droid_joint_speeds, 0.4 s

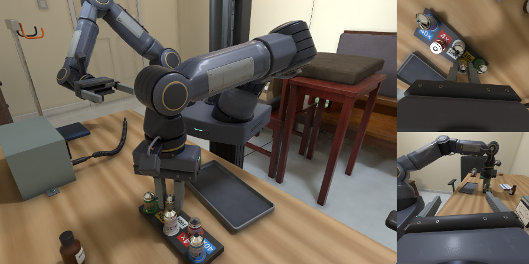R joints 12 37 4 105 65 76 36, 445 -45 150, -4 100 -7, 100 4 7, 110. L joints 30 56 50 62 120 -84 -140, 602 305 38, 0 0 -100, 39 -92 0, 22. Torso joints 362. Camera 861 565 370, -72 -53 -45, -59 81 -1

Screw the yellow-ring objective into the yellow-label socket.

[0.00, 0.00, 0.00, 0.00, 0.00, 0.00, 0.00, 0.00, 0.03, 0.03, 0.09, 0.00, -0.07, -0.04, -0.74, 0.66, 0.000]
